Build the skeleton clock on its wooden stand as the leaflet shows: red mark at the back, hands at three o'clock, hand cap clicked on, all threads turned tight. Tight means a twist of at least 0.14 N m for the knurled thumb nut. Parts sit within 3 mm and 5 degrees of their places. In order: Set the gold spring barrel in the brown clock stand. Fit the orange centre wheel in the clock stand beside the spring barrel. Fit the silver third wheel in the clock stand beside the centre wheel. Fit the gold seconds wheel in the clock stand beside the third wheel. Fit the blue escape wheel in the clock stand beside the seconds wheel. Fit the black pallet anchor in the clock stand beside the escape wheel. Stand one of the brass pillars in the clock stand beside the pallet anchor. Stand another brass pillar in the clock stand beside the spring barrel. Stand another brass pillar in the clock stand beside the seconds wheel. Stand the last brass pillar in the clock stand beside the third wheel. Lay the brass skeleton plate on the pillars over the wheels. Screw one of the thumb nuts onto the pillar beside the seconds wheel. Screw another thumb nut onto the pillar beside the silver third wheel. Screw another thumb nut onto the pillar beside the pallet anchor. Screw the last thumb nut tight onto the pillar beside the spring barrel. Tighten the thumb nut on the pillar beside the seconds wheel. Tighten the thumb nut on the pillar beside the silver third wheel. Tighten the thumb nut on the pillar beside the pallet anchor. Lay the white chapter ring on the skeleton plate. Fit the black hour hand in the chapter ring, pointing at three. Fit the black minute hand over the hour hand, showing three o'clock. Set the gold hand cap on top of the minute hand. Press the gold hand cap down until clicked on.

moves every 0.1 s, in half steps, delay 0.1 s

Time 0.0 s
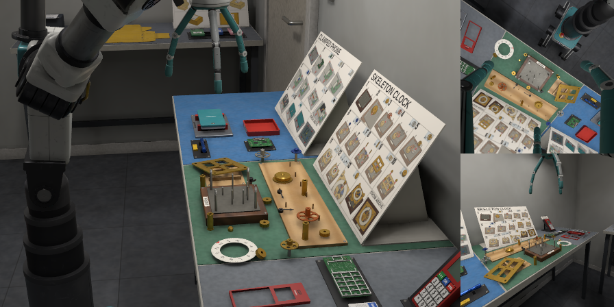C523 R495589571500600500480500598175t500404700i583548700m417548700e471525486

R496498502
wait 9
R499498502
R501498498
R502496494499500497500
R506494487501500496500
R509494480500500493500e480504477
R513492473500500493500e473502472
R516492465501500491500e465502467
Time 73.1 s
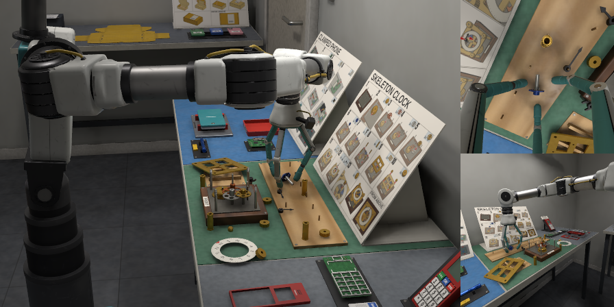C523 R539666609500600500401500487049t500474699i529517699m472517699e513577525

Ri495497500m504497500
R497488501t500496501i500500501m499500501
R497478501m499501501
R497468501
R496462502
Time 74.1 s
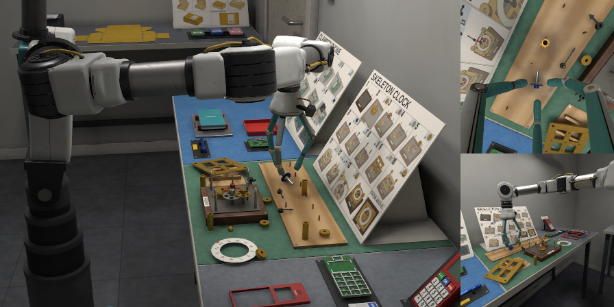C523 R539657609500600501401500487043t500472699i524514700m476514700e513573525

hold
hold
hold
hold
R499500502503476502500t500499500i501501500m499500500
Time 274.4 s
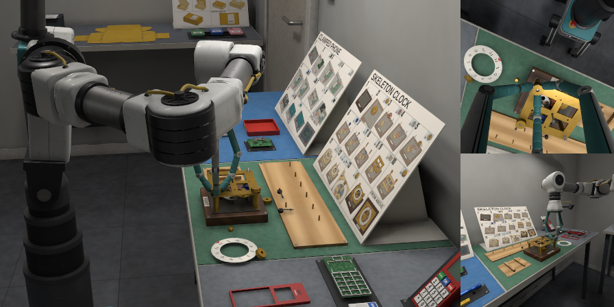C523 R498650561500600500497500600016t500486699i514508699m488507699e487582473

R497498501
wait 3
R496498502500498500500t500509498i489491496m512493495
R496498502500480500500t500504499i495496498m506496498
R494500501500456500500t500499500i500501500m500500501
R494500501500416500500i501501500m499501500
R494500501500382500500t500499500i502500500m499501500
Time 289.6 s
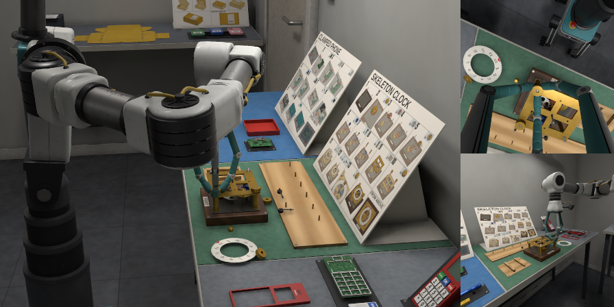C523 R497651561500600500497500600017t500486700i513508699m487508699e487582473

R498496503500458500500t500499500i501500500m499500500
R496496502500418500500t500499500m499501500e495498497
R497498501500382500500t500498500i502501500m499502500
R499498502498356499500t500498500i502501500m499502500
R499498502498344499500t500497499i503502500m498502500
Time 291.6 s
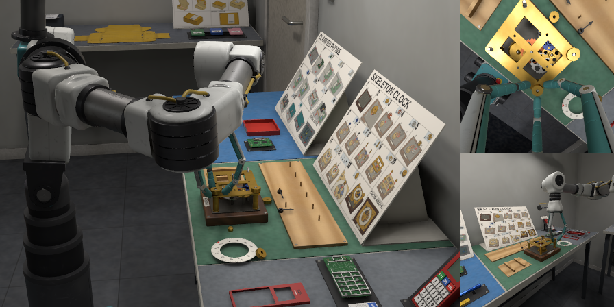C523 R497651561500600500555500416028t500480700i517510699m482510700e488584474

R497498501500336500500e493502493
R499498502500336500500
R498496503500336500500
R498496503500336500500e494500494
R496498502500336500500
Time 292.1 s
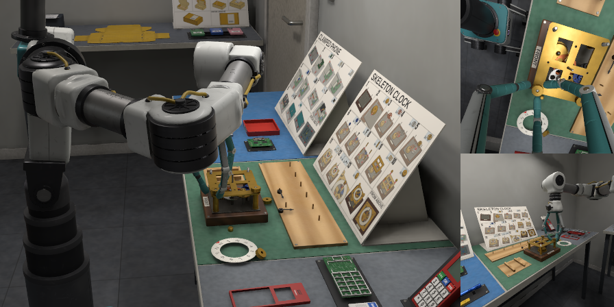C523 R497651561500600500600500510028t500480700i517510699m482510700e488585474

R497498501500336500500
R497498501500344500500
R499498502498384499500
hold
hold
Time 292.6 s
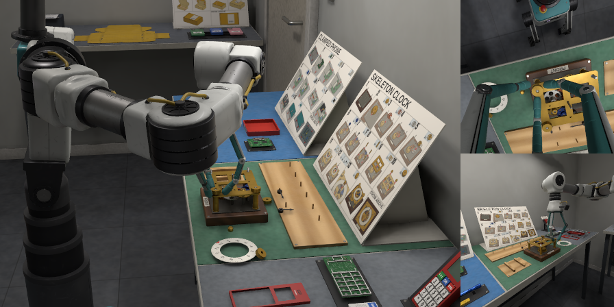C523 R497651561500600500548500588028t500480700i517510699m482510700e488585474

R497498501500488500500
R497498501
hold
hold
R498498503500504500500t500503500i498499500m503498500
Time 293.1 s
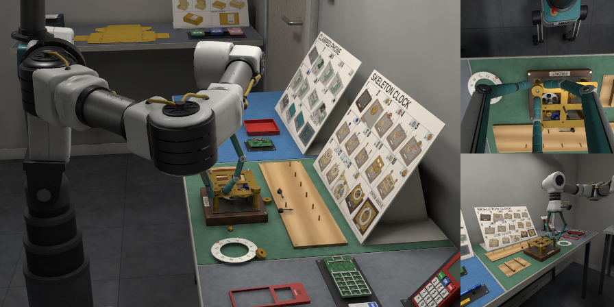C523 R497651561500600500540500592028t500480700i517510699m482510700e488585474

R498498503500512500500t500505500i496498500m505497500
R498498503500532500500t500505500e494494494
R497498501500556500500t500505500i496498500m505497500
R497498501500590500500t500501500i496498501m501499500
R497498501500622500500t500502499i499499499m502498499
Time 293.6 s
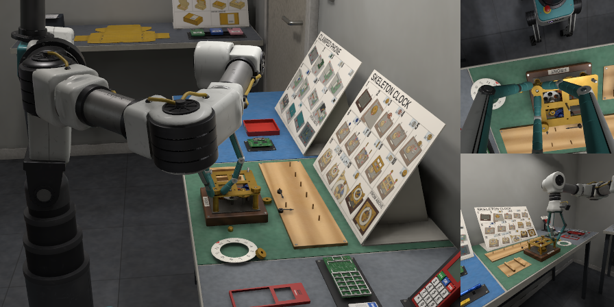C523 R497651561500600500562500579019t500484700i514508700m487509700e488585474

R498498503500644500500t500506498i493496497m507494497e494498491
R499498502500656500500t500510497i488494495m513490495
R498498503500660500500i488496496m511491495
R496498502500662500500t500507497m509492496
R496498502500662500500i489497496e494496494
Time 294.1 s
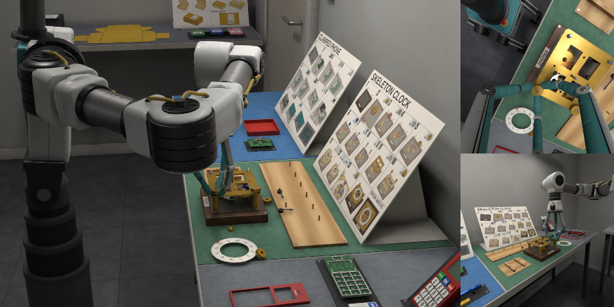C523 R497651561500600500600500491017t500486699i514507699m487508700e488584474

R497498501500662500500
R497496501500662500500t500507498i488497496m510492496
R497496501500662500500
R497496501500662500500e493496493
R497498501500662500500
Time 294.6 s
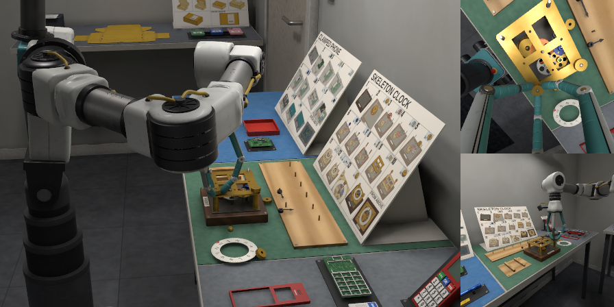C523 R497651561500600500540500408017t500485699i514507699m488508699e488584474

R496496502500662500500
R496498502500662500500t500509498i486496496m511491496
R497496501500662500500t500510497i485496495m512490495e495498497
R497496501500662500500t500511497i484495495m513490495
R497496501500662500500t500510497i486496495m511491495
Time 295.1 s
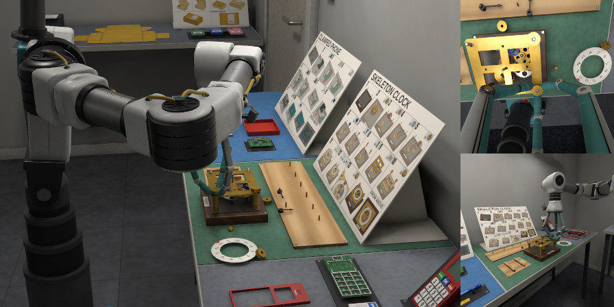C523 R497651561500600500438500421016t500485699i513507699m488508699e487583473

R496496502500662500500t500511497i485496495m513491495e494494494
R496496502500662500500
R496498502500662500500m513491494
R496498502500662500500i485495495
R496498502500662500500e494496494
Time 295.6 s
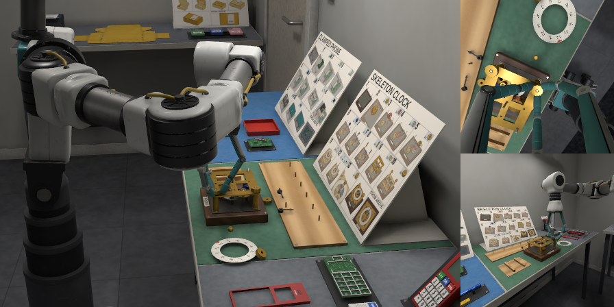C523 R497651561500600500401500517016t500485699i512507699m487507699e487583473

R498496503500662500500
R498496503500662500500
R498496503500662500500
R499496502502654501500e493498496
R499496502502614501500
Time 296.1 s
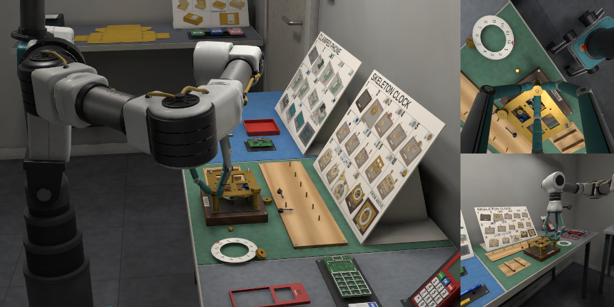C523 R497651561500600500467500594016t500485699i512507699m487508699e488582474

R499496502500568500500
hold
R498496503500512500500
hold
hold
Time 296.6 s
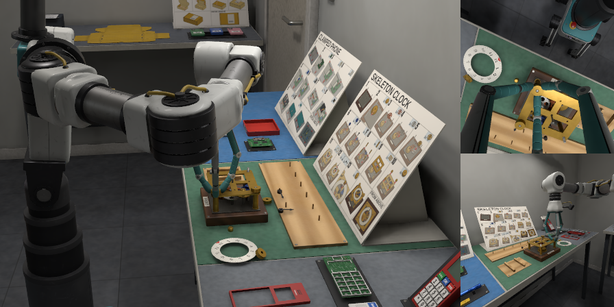C523 R497651561500600500496500600016t500486699i512508699m487508699e488582474

hold
R496496502500480500500t500508497i489496496m511493496
R496496502500456500500t500503499i496498499m504498499
R496496502500418500500t500499500i501500500m499500500
R498498503500386500500t500499500i501500500m499501500
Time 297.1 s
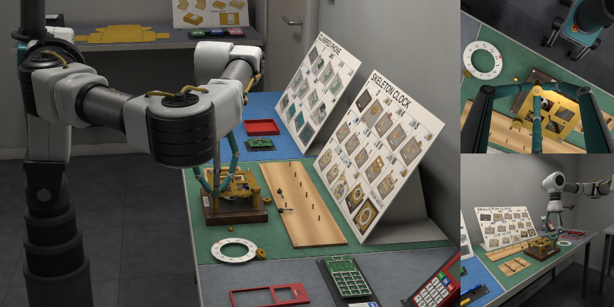C523 R497651561500600500478500598019t500484700i513508699m485507700e488582473

R499498502498362499500t500499500i502501500m499502500e496502495
R499498502498352499500t500498500i502501500
R499498502498348499500t500497500i503502500m498502500
R497498501500346500500i502501500
R497498501500344500500e493502493
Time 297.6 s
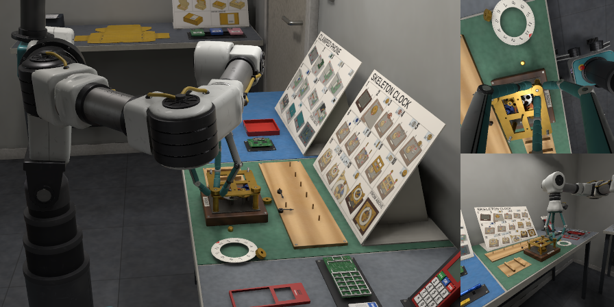C523 R497651561500600500408500539026t500480700i516510699m483510700e488583474

R497498501500344500500i501500500m499500500
R496498502500344500500
R496498502498344499500i501500500
R498498503498344499500e496500492
R499498502500344500500
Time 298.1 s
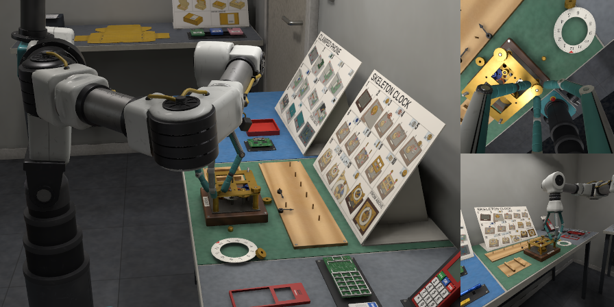C523 R497651561500600500419500441027t500480700i517510699m483510700e488583474

R499498502500344500500t500499500
R497498501500344500500
R497498501500344500500e493502493
R496498502500344500500
R498498503500344500500
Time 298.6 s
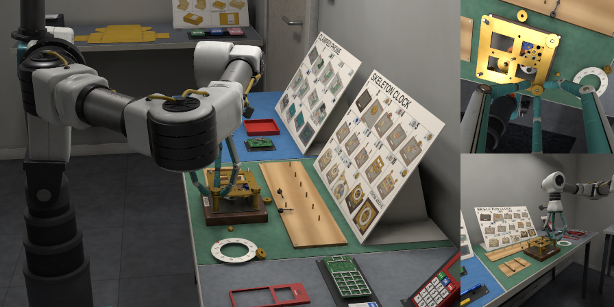C523 R497651561500600500510500400028t500479700i517510699m483510700e488584474

R498498503500344500500
R499498502500344500500e492502490
R497498501500344500500
R497498501500344500500
R497498501500344500500
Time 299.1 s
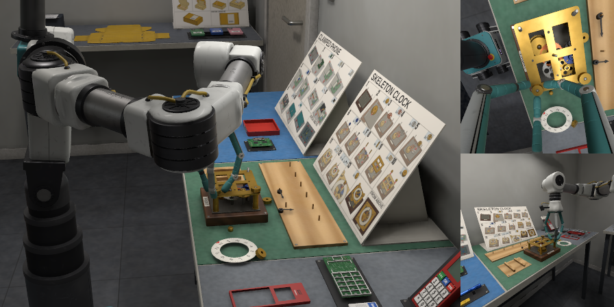C523 R497651561500600500591500458028t500479700i517510699m483510700e488584474

R499498502500344500500e495502497
R499498502500352500500
R498496503500390500500i501499500
hold
hold
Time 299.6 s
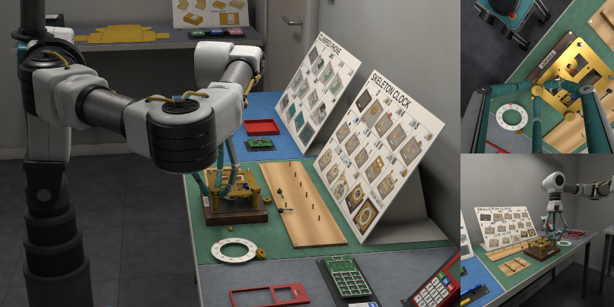C523 R497651561500600500591500540028t500479700i518510699m483510700e488585474

hold
hold
hold
R497498501500504500500t500503500i498499500m503498500
R497498501500510500500t500506500i496498500m505497500
R497498501500530500500
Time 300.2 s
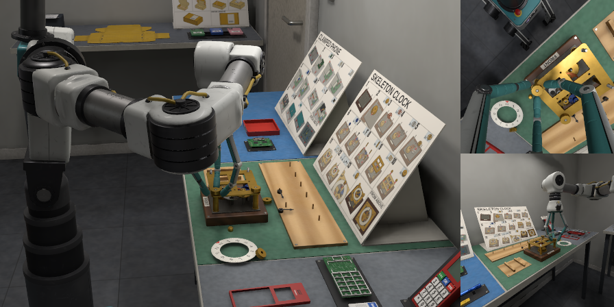C523 R497651561500600500590500543025t500481700i517510699m484509700e488585474

R497498501500554500500t500506500i496498500m505497500
R498498503500588500500t500501500i496497500m501500500
R498498503500618500500t500504499i496498499m505496498e494496494
R498498503498638499500t500507497i490496496m510493495
R497498501500648500500t500509497i490496496m511492495
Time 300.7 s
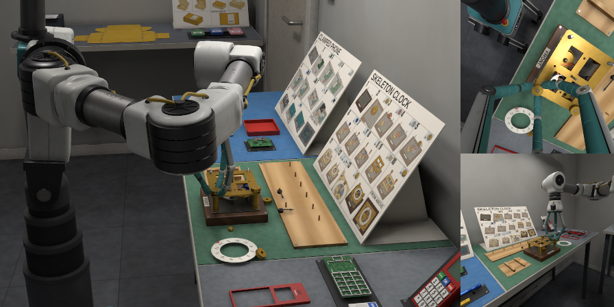C523 R497651561500600500600500496018t500485700i514507700m487509700e488584474

R497498501500650500500i490497496
R497498501500652500500e493496493
R499498502500654500500m509492496
R499496502500654500500
R499496502500654500500
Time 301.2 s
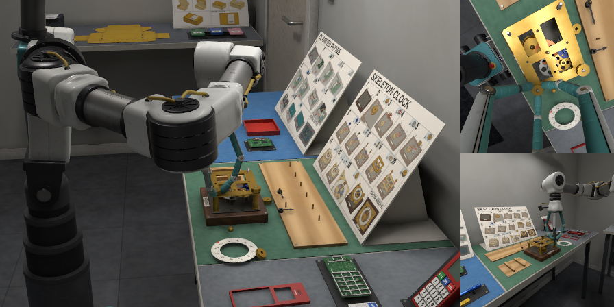C523 R497651561500600500551500414017t500486699i514507699m488508699e488584474

R497496501498654499500e496496495
R497498501498654499500
R496496502498654499500
R497498501500654500500
R497496501500654500500i490498497e495498497
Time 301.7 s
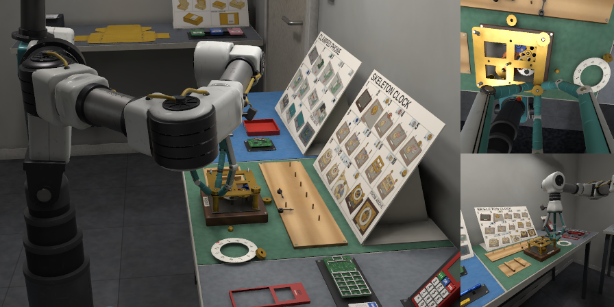C523 R497651561500600500453500412017t500486700i514507699m487508699e488584474

R497496501500652500500
R496496502500652500500i489498497m509491496
R496498502500654500500t500510496i488497496m511490495e494496494
R496496502500654500500t500508497i490498497m508492496
R496496502500654500500
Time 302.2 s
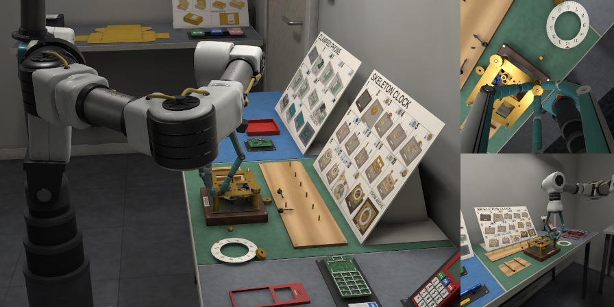C523 R497651561500600500400500493017t500486699i513507699m487507699e488583474

R496496502500654500500m508492497
R496496502500654500500t500509497i489498496m509491496e494496494
R497496501500654500500
R497496501500654500500
R498496503500646500500t500510497i487500497m509487496
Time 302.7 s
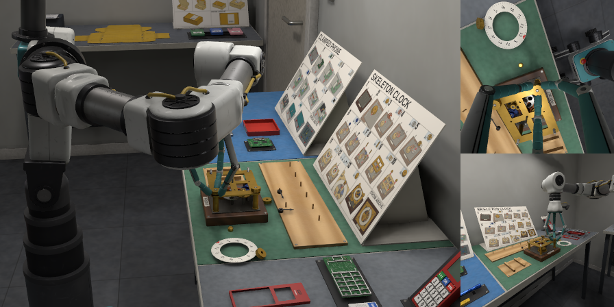C523 R497651561500600500442500581017t500485699i513506698m489510699e488582473

R499498502500608500500t500509497i492499498m506486496
R498498503500564500500i490499497
R496498502t500510497i487498497m508487496
R496498502500512500500t500511497i485498496m510486495
Rt500512496i485499496m511485494
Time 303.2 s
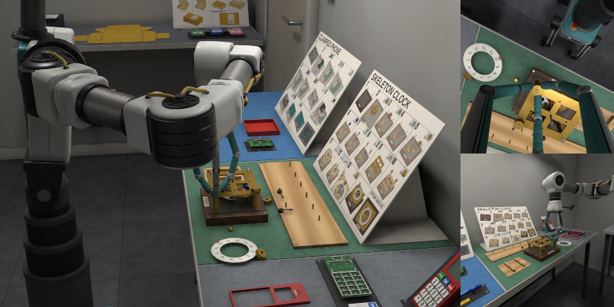C523 R497651561500600500495500600017t500485699i513506699m487509700e488583474

R499498502500498500500m511484494
Ri486500496
Rm510483494
hold
hold
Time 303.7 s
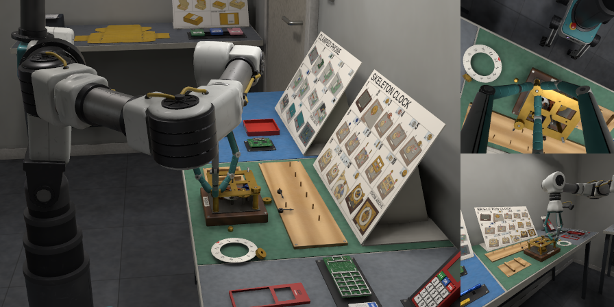C523 R497651561500600500494500600017t500485699i512506699m487508700e488583474

Rt500506498i492500498m506491497
Rt500501500i499500500m501499500
Rt500499500i501501500m499500500
Rt500499500i501501500m498500500
Rt500498500i501502500m498500500
Rt500498500i501502500m497501500
Rt500497500i502502500m497502500
Rt500498500
hold
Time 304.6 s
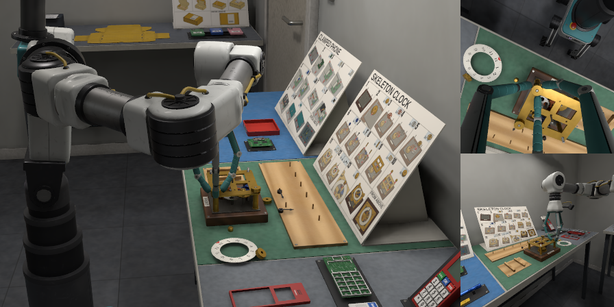C523 R497651561500600500494500600025t500481699i516508699m483511700e488583474

hold
R496494502
R497484501
R497472501
R499462502i500501500m500499500
R498464503i501501500
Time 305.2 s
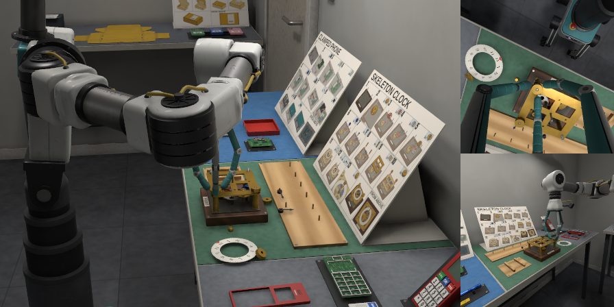C523 R497648561500600500494500600027t500480699i517509699m483511700e488582474

R498474503
Rt500499500
hold
hold
hold
Rt500501500
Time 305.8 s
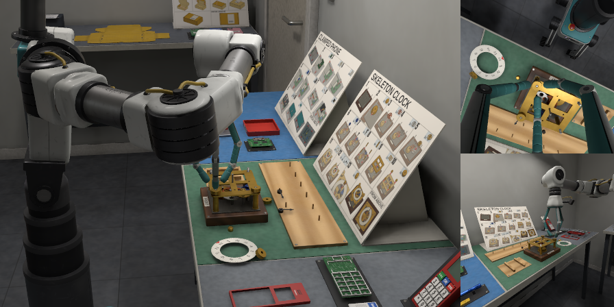C523 R497645561500600500494500600028t500479699i518510699m482511700e488581474

Rt500512502i497500503m502498503
Rt500542501i498502509m507495506
Rt500571490i491501512m512492510
Rt500581473i478493507m518489508
Rt500556473i483495504m511493505
Rt500529480m507495501
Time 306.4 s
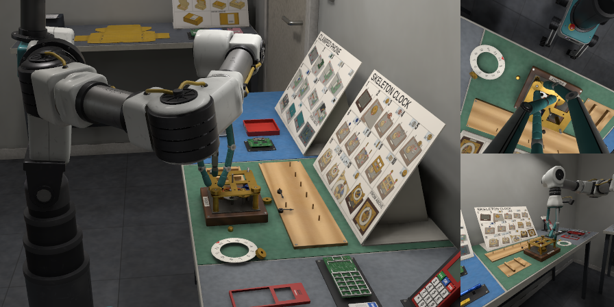C523 R497645561500600500494500600040t500563685i505509712m495502712e488581474

Rt500506495i497499500
Rt500492506i490493494m504499496
Rt500470519i501496481m501502483
Rt500441526i509498455m493507458
Rt500436518i516502441m486513448
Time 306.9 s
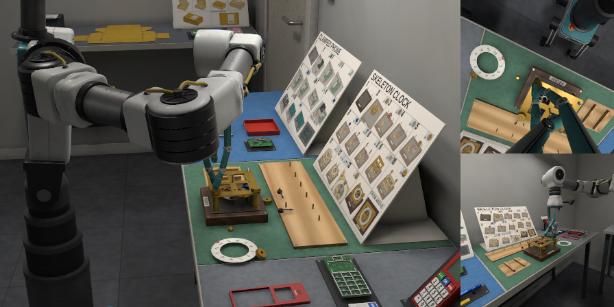C523 R497645561500600500494500600036t500558687i497506701m503493700e488581474

Ri514502454m484514457
Ri506504475
Rt500489501i503501493m497504491
Rt500496500i502500498m498501497
R501498503500498500500
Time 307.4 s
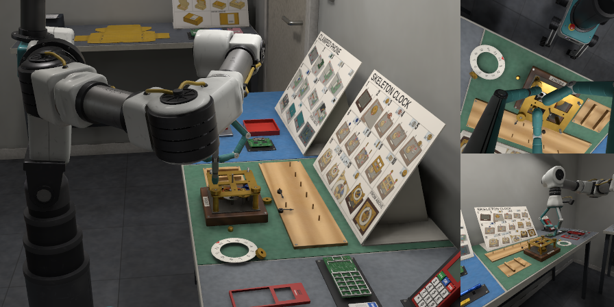C523 R497645561500600500494500600008t500502699i513507646m487507648e488581474

R517494514499482504500
R539490528499458509500
R562492544500430514500
R580500556501408520500
R589508562504394522500e559512578
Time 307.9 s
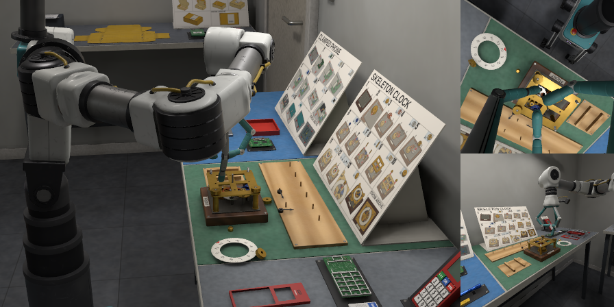C523 R503644565495600499471499596008t500500700i514508646m486508646e494581481

R592514564508386524500
R592522564512384525500
R589532562515382527500
R580552556520384528500
R569568548524386528500
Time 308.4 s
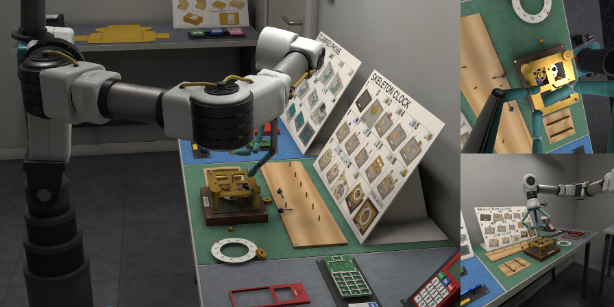C523 R520648577478598495415484551008t500500700i514508646m486508646e505586499

R547578534522408522500
R530576520519434515500
R512556511512462508500
hold
hold
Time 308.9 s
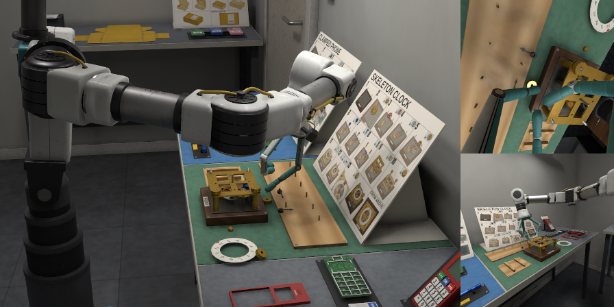C523 R527661582468595494405468501008t500500700i514508646m486508646e508593508

hold
hold
hold
R499504502
R499508502
R498514499
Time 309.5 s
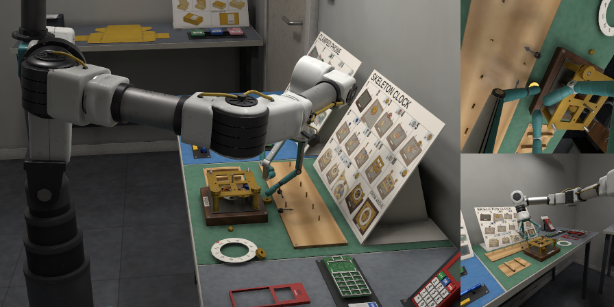C523 R528663582468595494405468499008t500500700i514508646m486508646e508594508

R497514501
R497514501
R497512501
R497508501
hold
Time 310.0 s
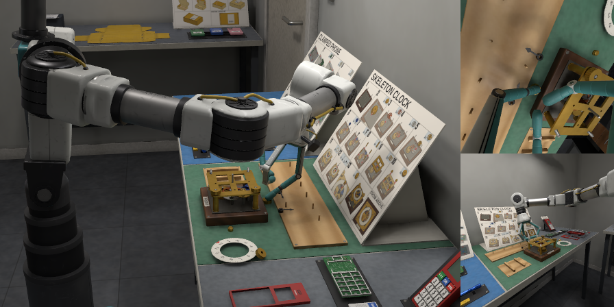C523 R528665582468595494405468499009t500501699i514508646m486508646e508595508

R497504501
Rt500498501
Rt500497501
Rt500496502
R496502502
R494502506t500495502
R493502510
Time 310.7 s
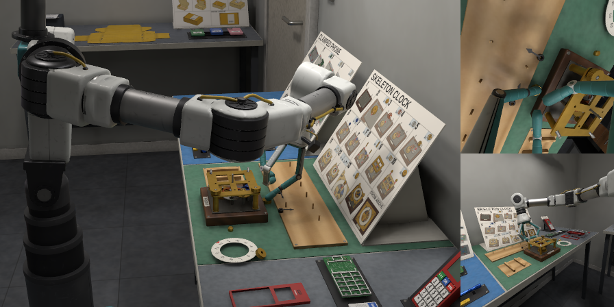C523 R528666582468595494405468499010t500502699i514508646m486508646e508595508

R494502516t500494502
R494502520t500494503
R494502523
R495502525t500493503
R494504527
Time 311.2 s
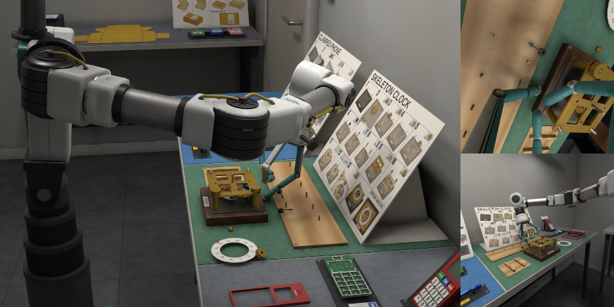C523 R527665585468595494405468499009t500502699i514508646m486508646e509595511

R494504527
R494504527t500492503
R494504527
R494504527
R494504527t500491503
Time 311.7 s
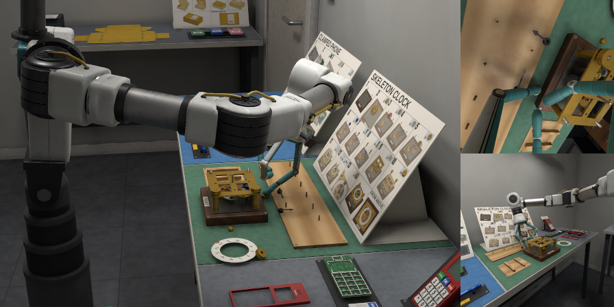C523 R527665590468595493405468499009t500502699i514508646m486508646e510596515

R494504527
R494504527
R494504527
R494506527
R494506527
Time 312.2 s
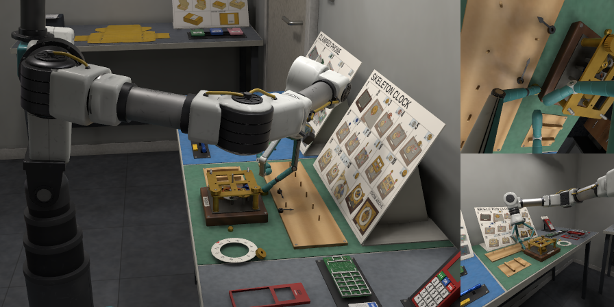C523 R526665594468595493405468499008t500500699i514508646m486508646e511596519

R494506527t500492504
R494506527t500491504
R495506525
R494506523
R495506518
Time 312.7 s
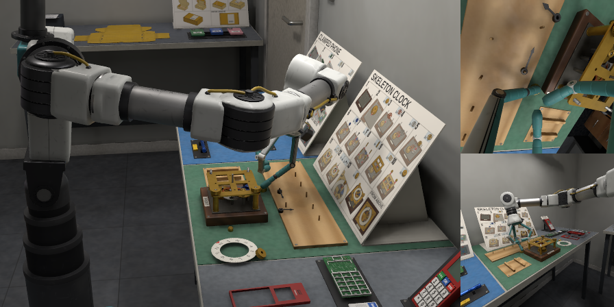C523 R525665599468595494405468499009t500501700i514508646m486508646e512596523

R496506514
hold
hold
hold
hold
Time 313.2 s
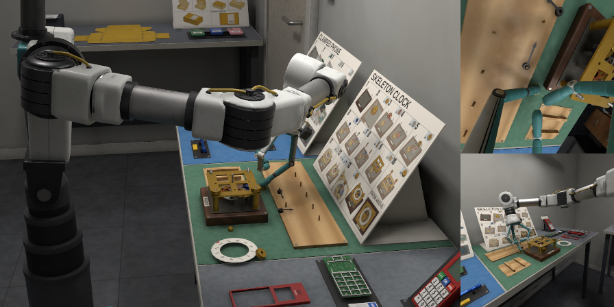C523 R525665600468595494405468499009t500501700i514508646m486508646e512596524

R497496501t500490503
R497484501
R499472502
R499464502
R497468501t500503499
